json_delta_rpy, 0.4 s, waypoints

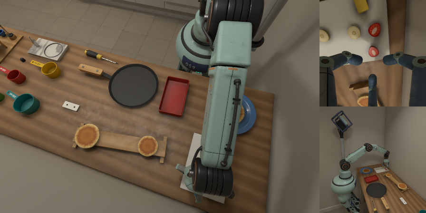R 604 213 72, 0 1 -100, 86 -50 0, 44, tips 0 -30 132, 26 15 133, -26 15 132. Base. Camera 656 128 723, -33 -22 -92, -48 88 -4

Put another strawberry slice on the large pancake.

{"arm": {"position": {"x": 2.0, "y": -0.3, "z": -65.4}, "rotation": {"roll": 0.1, "pitch": 0.2, "yaw": 0.0}, "thumb": {"thumb_x": 0.0, "thumb_y": -0.2, "thumb_z": -0.2}, "index": {"index_x": 0.0, "index_y": 0.1, "index_z": -0.1}, "middle": {"middle_x": -0.1, "middle_y": -0.3, "middle_z": -0.1}}, "base": {"forward": -0.2, "left": -0.3, "turn_left": 0.0}}
